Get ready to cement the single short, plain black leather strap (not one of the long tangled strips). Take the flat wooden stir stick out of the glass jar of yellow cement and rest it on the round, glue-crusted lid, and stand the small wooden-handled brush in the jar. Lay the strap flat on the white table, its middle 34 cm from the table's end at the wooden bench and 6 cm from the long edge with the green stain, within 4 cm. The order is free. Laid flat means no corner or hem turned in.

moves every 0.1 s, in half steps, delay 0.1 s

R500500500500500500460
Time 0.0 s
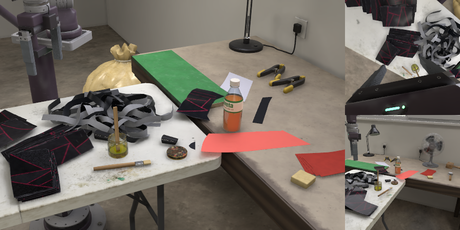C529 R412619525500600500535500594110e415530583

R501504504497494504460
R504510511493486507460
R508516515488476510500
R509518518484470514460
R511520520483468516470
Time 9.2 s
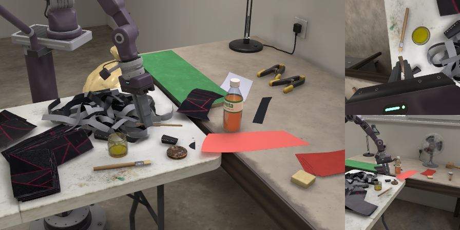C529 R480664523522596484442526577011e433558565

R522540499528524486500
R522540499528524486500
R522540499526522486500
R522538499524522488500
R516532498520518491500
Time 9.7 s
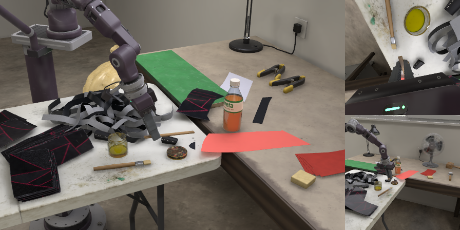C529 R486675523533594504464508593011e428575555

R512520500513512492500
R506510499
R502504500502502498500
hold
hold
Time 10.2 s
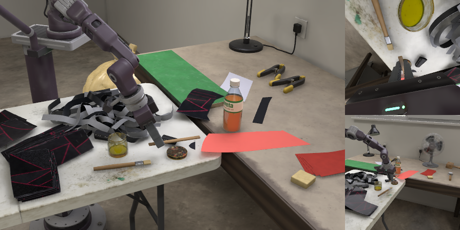C529 R489680523539591511473500596011e427584553

hold
R500522500
R500542500
R500546500
R500536500498500500519
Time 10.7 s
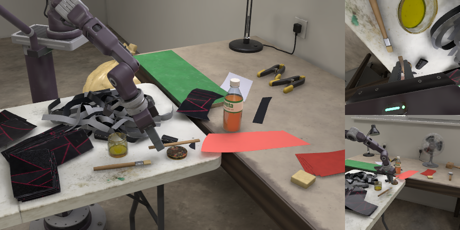C529 R489684523539591511473500596011e427588553

R500522500
hold
hold
hold
hold
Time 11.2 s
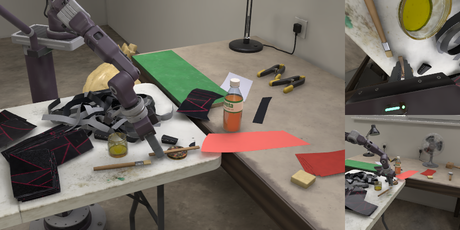C529 R489689523539591511473500596011e428591553

hold
hold
hold
hold
R498470498
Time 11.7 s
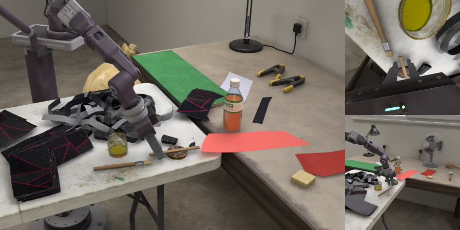C529 R489689523539591511473500596030e428591553

R496442489502500498500
R481430465503500494500
R465436440504502488500
R446446429505504483500e452510485
R432462431505504481500e453520487
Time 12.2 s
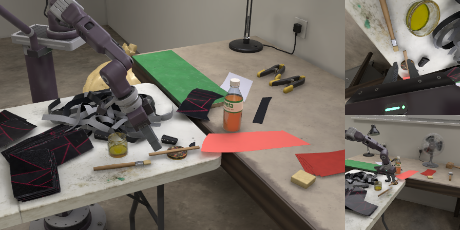C529 R485677516543590512474500596030e423587552

R415484447505504479500e450524486
R406504467508504477500e455524489
R403526489505504479500e467522493
R411536502505504483500e479522495
R425536511502502486500e484522498
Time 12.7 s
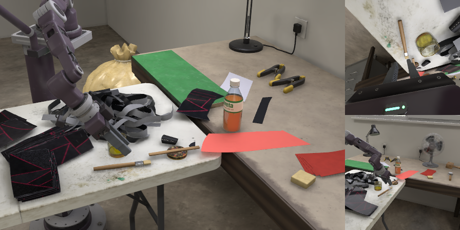C529 R464674505559579514477500597030e411591549

R444530512502502490500e488522498
R470518510e498516500
R493508505502500498500e506512501
hold
R502502500500500500500
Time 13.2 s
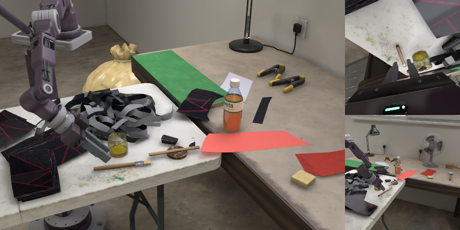C529 R452680507565574514479500598030e409596548

hold
hold
hold
R510520502
R518538503e520540503
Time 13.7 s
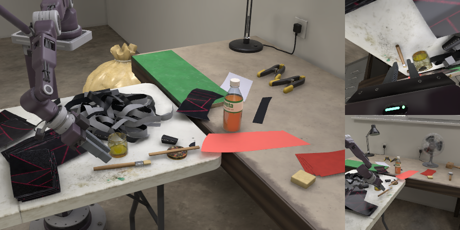C529 R452680507565574514479500598030e409596548

R518542503
R512534502
R506528501
R502522500
R500514500
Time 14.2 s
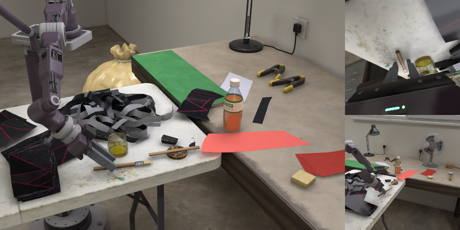C529 R456688508565574514478500598030e412605549

R500512500500500500470
hold
hold
hold
hold
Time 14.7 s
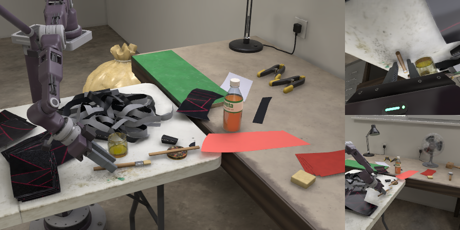C529 R456689508566573515478500598024e412606549

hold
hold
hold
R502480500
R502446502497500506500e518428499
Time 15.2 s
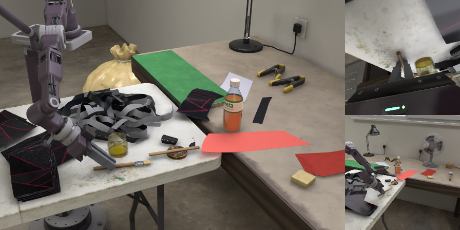C529 R456689508566574515478500598011e412607549

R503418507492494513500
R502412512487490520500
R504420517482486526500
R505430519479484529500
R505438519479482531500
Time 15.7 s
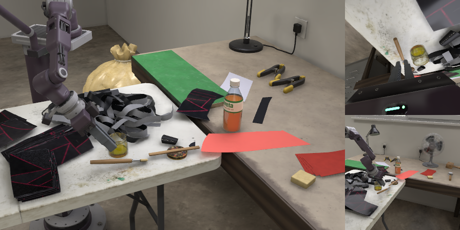C529 R456674509558581511475505597012e420580552

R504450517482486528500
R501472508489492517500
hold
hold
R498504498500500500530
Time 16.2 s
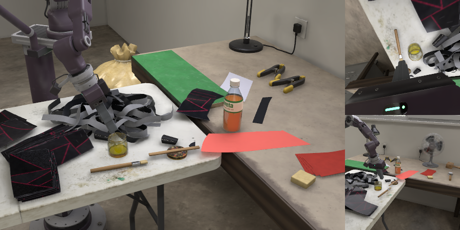C529 R457662513539592504463512592000e431565560

R495522491505502497500
R490544484511504494500
R486564476518506491500
R482570471518508491500
R482562473516508490500
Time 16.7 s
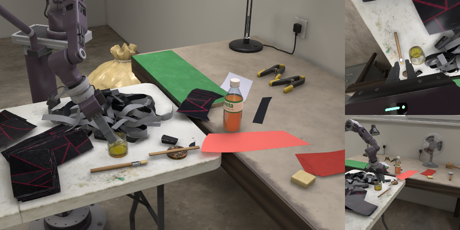C529 R455670510542590509465507593030e427576555

R483548479511506492500
R492528489
R499514496502502498500
hold
hold
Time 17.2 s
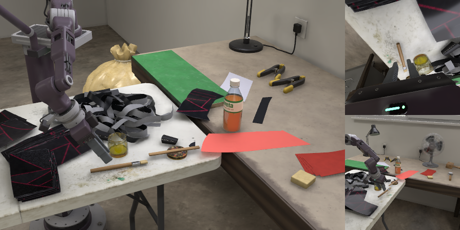C529 R452680506547587516469500595030e420595550

hold
R506520501
R510540503
R509544505500502500500
R506536503
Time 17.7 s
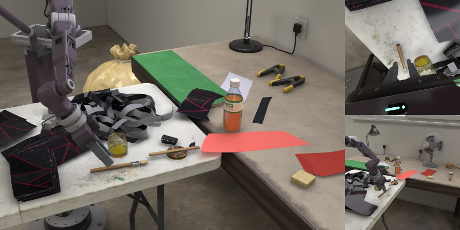C529 R453684506548587516469500595030e420599550

R504526501
R502522500
R500512500
R500510500500500500471
hold
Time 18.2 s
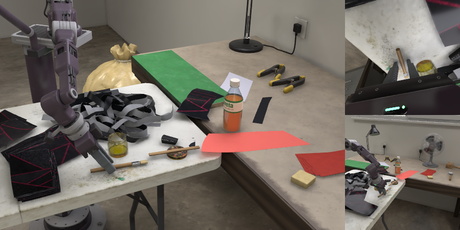C529 R454690506548586515470500595029e420604551

hold
hold
hold
hold
hold
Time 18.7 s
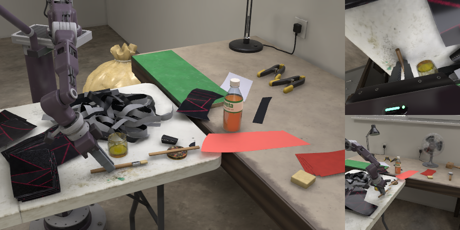C529 R454690506548587515470500595011e420605551

hold
R499480504
R499450506500498502500
R501424506491492507500
R502422512484486514500
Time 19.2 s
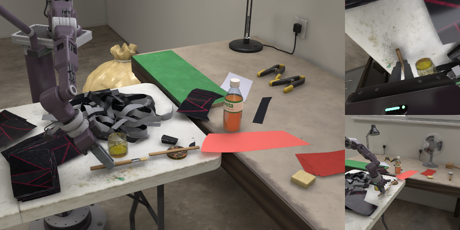C529 R454686506548587515470500595011e421599550

R502434514481482519500
R504448517478480523500
R504456517476478523500e560426544
R502458516476478523500e559434550
R502460514476478523500
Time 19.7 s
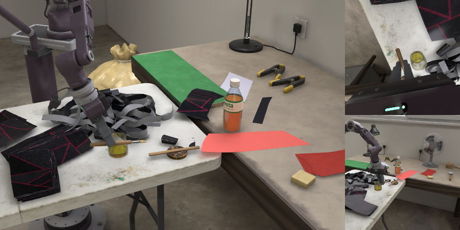C529 R455670510532595505455511589011e433573558

R504462515476478523500
R504464515477478521500
R504466515477480521500
R504468515476478523500
R504470515476478523500
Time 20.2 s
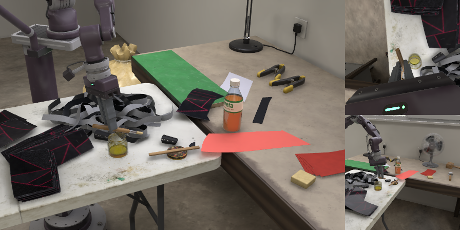C529 R455660513514598488436518575011e445559572

R504470515474478522500
R504472513474480522500
R504476513474480522500
R504478513476480523500
R504478515476480523500
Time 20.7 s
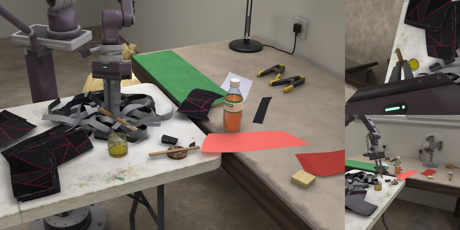C529 R456653517499595468420519557011e456553588

R506480513476478523500
R506482513474478522500
R506484513474478522500
R506486515475480520500
R508488515477480521500
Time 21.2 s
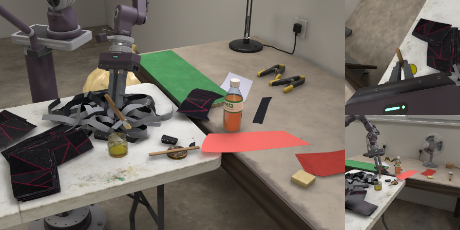C529 R458648521490584447408512537011e467555605

R508488513476480523500
R508490513474480522500
R508494515474478522500
R508496515475478520500
R508498515477480521500
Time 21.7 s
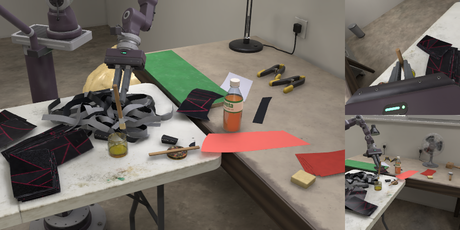C529 R460645524487568428402500518011e477566624

R508498515476480523500
R510500516476480523500
R510502516474478522500
R510506516475478520500e503600561
R510508516475480520500e495602558
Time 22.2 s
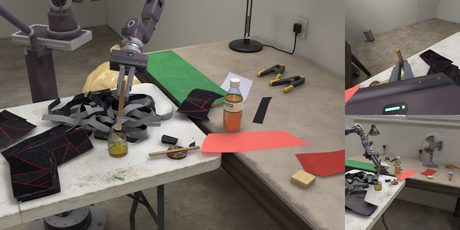C529 R462645528491549413402483501011e482587641

R512508516477480521500e488604555
R510508516479482519500e480602550
R508508513483486516500e480580537
R507506509488490510500e482556524
R504502503495494505500e490528511
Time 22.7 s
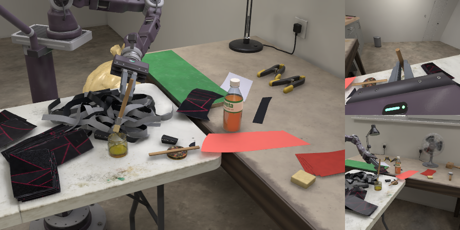C529 R465647532499530405407466490011e479612654

R500500500e498508502
hold
hold
R498526500
R494550497
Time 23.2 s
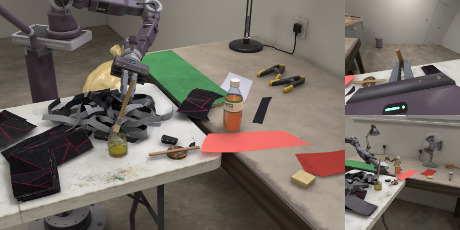C529 R465647533501528404408463488011e478616655

R491566495
R491564493
R493554493
R495538495
R496526497
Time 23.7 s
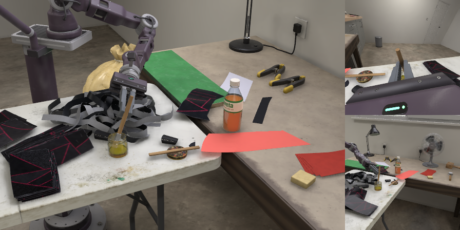C529 R463660531501527404408463489011e472631655

R498518500500500500531
R498510500
hold
hold
hold
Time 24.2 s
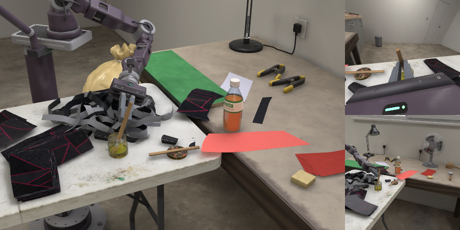C529 R463665531501527404408463488011e470636655

hold
hold
hold
hold
hold
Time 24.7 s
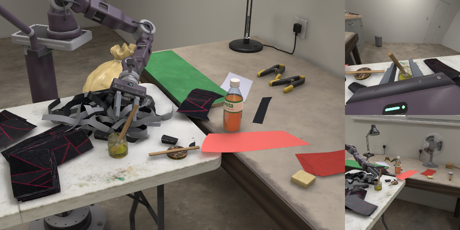C529 R463665531501528404408463488042e470636655

hold
hold
hold
R495500530
R495500560502498500500
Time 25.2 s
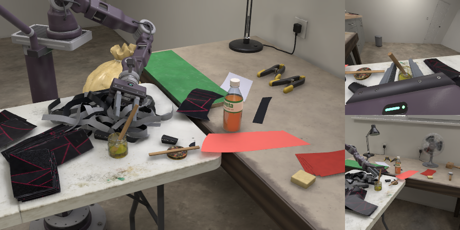C529 R463665531501528404408463488042e470635655

R520500580506492501500e485470575
R552498585510484500500e491450571
R576498583512478500500e497438562
R591498579514476498500e500430553
R598500574516474498500e502428541
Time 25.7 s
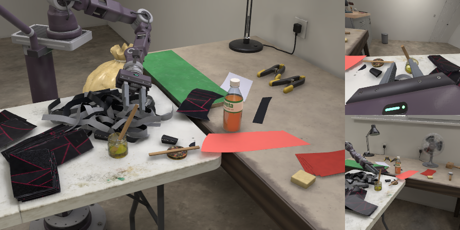C529 R471665549510533406410464477042e467627671

R601500570516474498540e503432531
R601502566516474498540
R603504566516474498540
R604506562516474498540
R606508561516472498530
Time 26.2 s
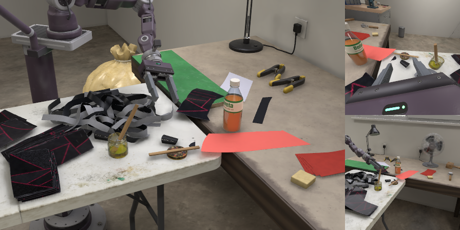C529 R496665567530545416417470454078e468611679

R607508557516472498500
R609510553516472498500
R610512549516472498500
R610514547516472498500
R610516545516474498500
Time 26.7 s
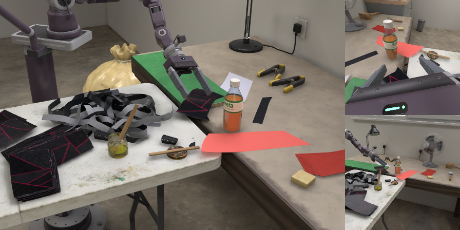C529 R523667581548556432430478432108e471600676

R613516542516474498500
R612520537516474498500
R612520535516472498500
R612522533516472498500
R611524529516474498500
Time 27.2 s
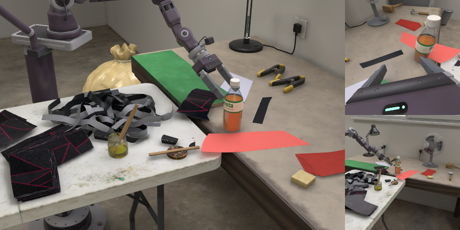C529 R552672591561563453447489416108e478595662

R606530522516476498500
R597536515514478498500
R572536503
R543534496504494499500
R521528495
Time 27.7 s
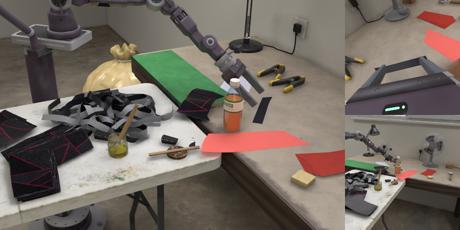C529 R577679596569567472463499407108e483603640

R507518495
hold
R500504500
hold
hold
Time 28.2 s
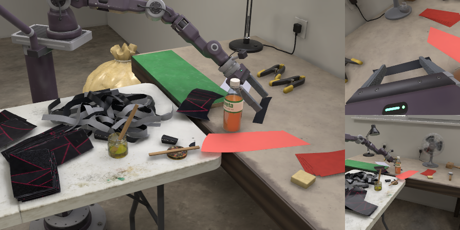C529 R580683596569567473464500407108e482609635

hold
R509508505499498496500
R517514511497496491500
R515518510497496493500
R507518505
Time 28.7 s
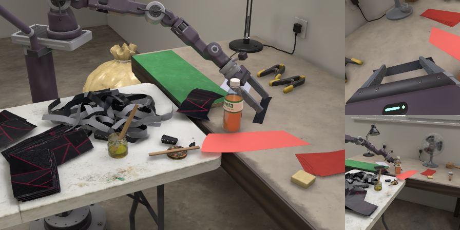C529 R581684597571565473465500406108e482613635

R502518500500498498500
R500516500
hold
hold
R498508500500500502490
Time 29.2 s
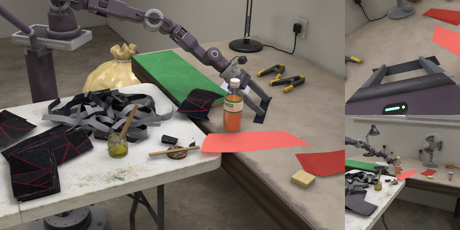C529 R582687597573563474467500406108e480619634

R498508500500500502490
R498508500500500500490
hold
hold
R496508497502502502490
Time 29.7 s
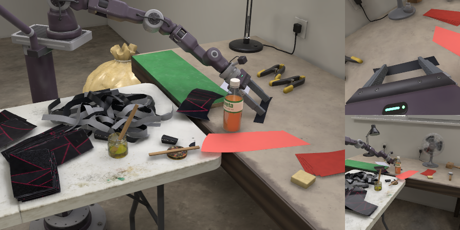C529 R583687597573563474467500406101e480619634

R496508497502502502490
R496508499500500502490
R496508499500500502490
R496508499502500502490
R496508499502500502490
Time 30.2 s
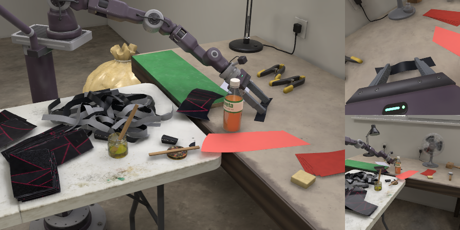C529 R583687597573563474467500406079e480620634

R496508497500500502490
R496508499500502502490
R496508499502502502490
R496508499502500502490
R496508497500500502490
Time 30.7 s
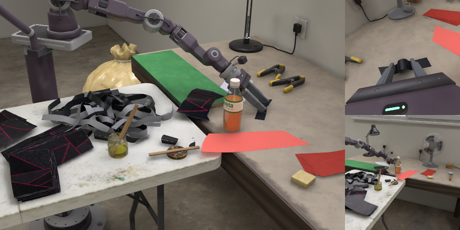C529 R583687597573563474466500406051e480619634

R496508499500500502490
R496508499500500502490
R496508499502500502490
R496508497502502502493
hold
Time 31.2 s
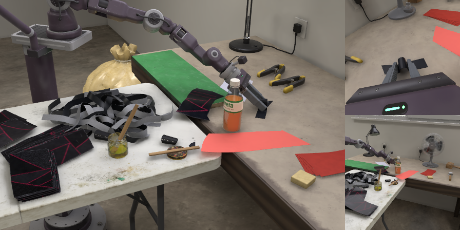C529 R583687598573563474467500406032e480619634

hold
hold
hold
R496490499
R494470499
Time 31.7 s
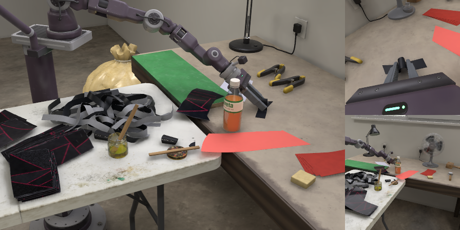C529 R583687597573563474466500406026e480619634

R491440503500500500503
R485424506
R476416509
R470418512e500390528
R470434512500500502497
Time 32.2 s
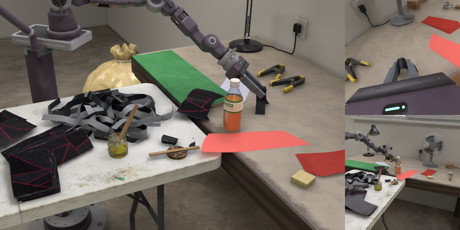C529 R580675598573563474466500406028e483599641

R474452508
R485472506
R494490501500500500496
hold
R500500498500500500503
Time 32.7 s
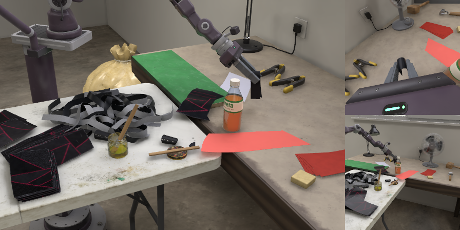C529 R574662600573564474467500406025e482585645

hold
hold
hold
hold
hold
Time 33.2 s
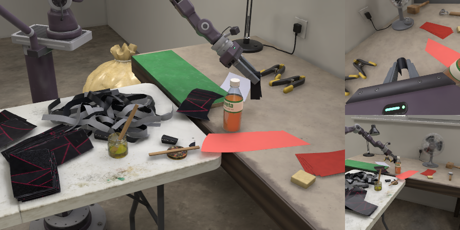C529 R574662600573564474467500406028e482585644

hold
R479498489500504500500
R455494475502508502500
R431490461502512502500
R414488452504516503500
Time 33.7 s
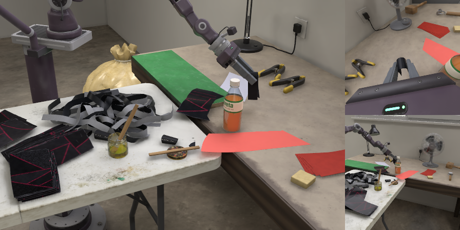C529 R570662598572564473464500407028e481582645

R403486445503518505500
R400486442503520505500
R400488440503520505500
R401490436503520505500
R405494431503520505500
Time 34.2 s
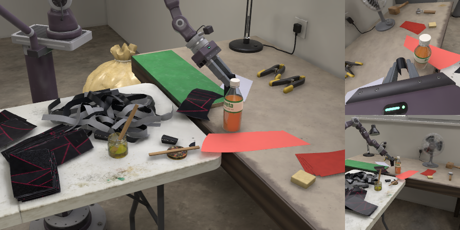C529 R549658586566566465452502412028e478569644

R408496425501520504500e491468454
R411496420501520504500e492472444
R415498418503518505500e491478440
R420500415503518505500e491484438
R422502413503520505500
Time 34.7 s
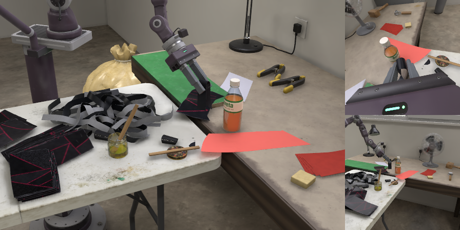C529 R526657568558569456438502421028e476561632

R421502411503520505500
R422502413503518505500
R422500413501518504500
R422502413501520504500
R422502413503520505500
